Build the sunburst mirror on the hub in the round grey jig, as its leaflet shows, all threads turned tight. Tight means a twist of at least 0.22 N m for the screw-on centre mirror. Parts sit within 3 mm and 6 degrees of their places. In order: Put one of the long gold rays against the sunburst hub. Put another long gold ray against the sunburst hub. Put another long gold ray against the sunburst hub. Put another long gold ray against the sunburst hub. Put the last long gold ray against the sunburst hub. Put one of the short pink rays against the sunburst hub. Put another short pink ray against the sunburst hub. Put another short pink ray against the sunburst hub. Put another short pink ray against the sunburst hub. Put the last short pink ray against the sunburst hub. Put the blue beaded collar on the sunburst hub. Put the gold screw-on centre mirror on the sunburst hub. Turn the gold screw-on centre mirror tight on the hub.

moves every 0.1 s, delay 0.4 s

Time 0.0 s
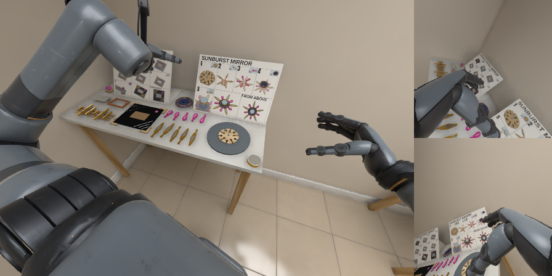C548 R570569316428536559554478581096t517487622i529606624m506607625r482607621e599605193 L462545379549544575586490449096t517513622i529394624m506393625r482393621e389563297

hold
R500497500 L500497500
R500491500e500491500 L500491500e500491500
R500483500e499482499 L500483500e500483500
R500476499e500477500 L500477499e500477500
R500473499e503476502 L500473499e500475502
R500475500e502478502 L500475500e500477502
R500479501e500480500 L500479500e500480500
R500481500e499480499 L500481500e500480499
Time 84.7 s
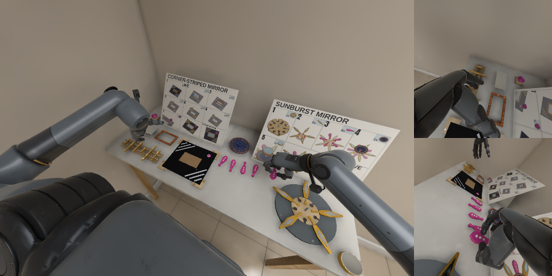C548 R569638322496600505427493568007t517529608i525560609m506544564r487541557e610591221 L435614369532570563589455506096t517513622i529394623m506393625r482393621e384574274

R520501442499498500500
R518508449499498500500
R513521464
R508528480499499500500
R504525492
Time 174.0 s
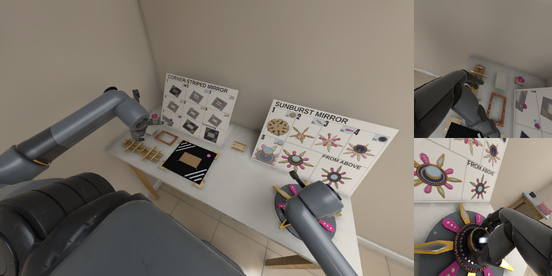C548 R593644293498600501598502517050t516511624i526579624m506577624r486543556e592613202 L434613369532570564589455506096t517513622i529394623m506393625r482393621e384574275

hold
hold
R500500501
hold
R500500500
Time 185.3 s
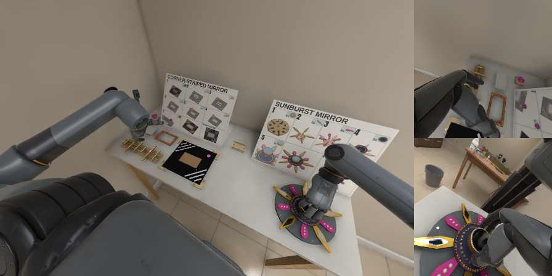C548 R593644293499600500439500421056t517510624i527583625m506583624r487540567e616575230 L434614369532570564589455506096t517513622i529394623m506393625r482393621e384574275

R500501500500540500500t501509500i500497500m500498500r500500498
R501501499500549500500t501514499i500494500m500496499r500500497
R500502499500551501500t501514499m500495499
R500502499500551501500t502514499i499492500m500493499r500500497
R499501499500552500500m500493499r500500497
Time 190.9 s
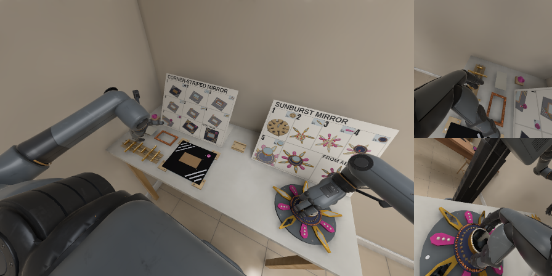C548 R593644292499600501414500449064t516506623i527587625m506587624r487540567e617576223 L434614369531570564589455506096t517513622i529394623m506393625r482393621e384574274

hold
R500500500500499500500
hold
hold
Rt500504500i500497500m500496500
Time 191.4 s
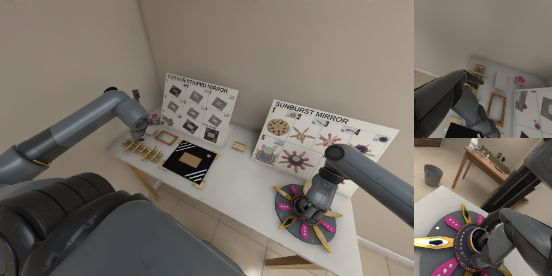C548 R593644292500600500438500422064t516506623i527587625m506587624r487540567e616575230 L434614369532570564589455506096t517513622i529394623m506393625r482393621e384574274

Rt500506500i500496500m500495500
Rm500495500
R500500500500501500500t500505500i500496500m500495500
R500500500500504500500t500499500i500496500m500495500
R500500500500512500500i500496500m500495500
R500500500500521500500t501502500i500500499m500499500
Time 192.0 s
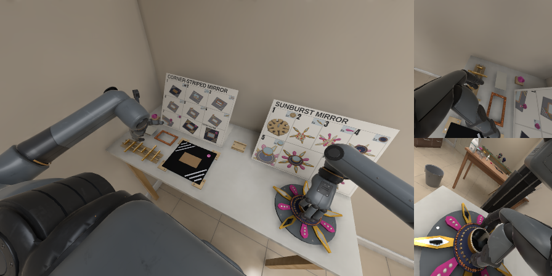C548 R593644293500600500438500421059t516509623i527585625m506584625r487540567e616575230 L434614369532570564589455506096t517513622i529394623m506393625r482393621e384574275

R500500499500535500500t501508500i500498500m500498500r500500498
R501501499500546500500t501513499i500496500m500496499r500500497
R500501499500550500500t501514499i500495500m500494499
R500502499500552501500t502515498i500493499m500493498r500500497
R499502499500552501500m500493498r500500497
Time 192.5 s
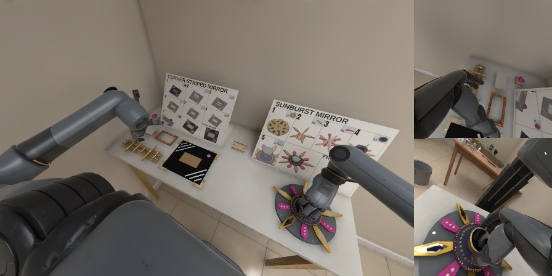C548 R593644293500600500421500439053t516510623i527581625m506579625r487540567e617575224 L434614369532570564589455506096t517513622i529394623m506393625r482393621e384574274

R499501498500551500500
R499502498500551500500r500500497
R500502499500551500500
R499502499501548500500
R498502499501544501500r500501497
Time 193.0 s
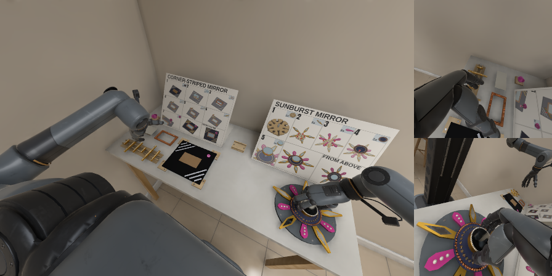C548 R593644293501600499404501529050t515512623i527580624m506578624r487540562e619572202 L434614369532570564589455506096t517513622i529394623m506393625r482393621e384574275

R497502499500542501500
R497502500500543501500
R498502501500547500500
R498502501500550500500t504515499m500494499r500501499
R499503501500552500500
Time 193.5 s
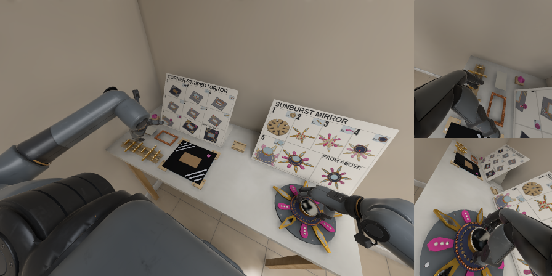C548 R593644293500600498463501593050t515512623i527580624m506578624r487541558e617569187 L434614369532570564589455506096t517513622i529394623m506393625r482393621e384574275

R499502501500552500500
R499502501500552500500
R499502502500552500500
R499502502499546499500
R499502502499537499500
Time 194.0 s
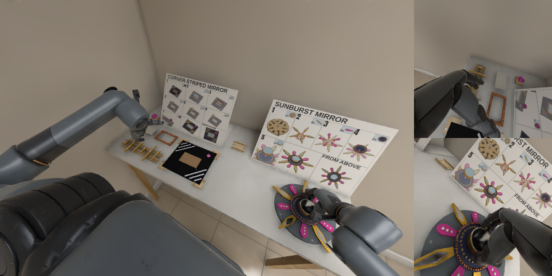C548 R593644293498600499542502591050t515512623i527579624m506578624r487542557e609589184 L434613369532570564589455506096t517513622i529394623m506393625r482393621e384574275

R500502502500524500500
R500502502500510500500
hold
hold
R500501501
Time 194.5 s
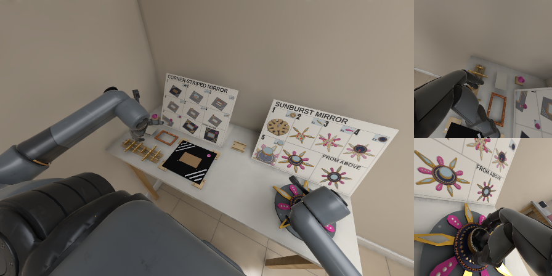C548 R594644293498600501598502522050t515511623i526579624m506577624r486542556e593612201 L434613369532570564589455506096t517513622i529394623m506393625r482393621e384574275

Rt506516499m500495500
hold
hold
hold
Rt502509500i500497500m500497500
